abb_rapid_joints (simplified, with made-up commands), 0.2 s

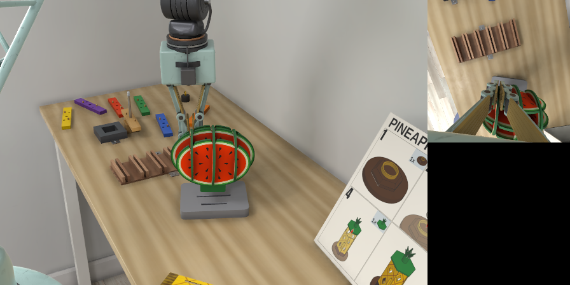R joints 43 49 101 1 29 -20, 608 -542 135, 1 0 -100, -40 -92 0, 4. Torso joints 244. Base. Camera -503 -76 737, 81 -38 -45, -44 -90 -2
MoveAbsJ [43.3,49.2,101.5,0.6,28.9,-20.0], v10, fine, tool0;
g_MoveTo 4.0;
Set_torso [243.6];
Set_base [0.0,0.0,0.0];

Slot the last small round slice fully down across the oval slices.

MoveAbsJ [43.1,46.0,100.5,-0.2,33.7,-19.2], v300, fine, tool0;
g_MoveTo 44.1;
Set_base [-0.1,0.0,0.0];
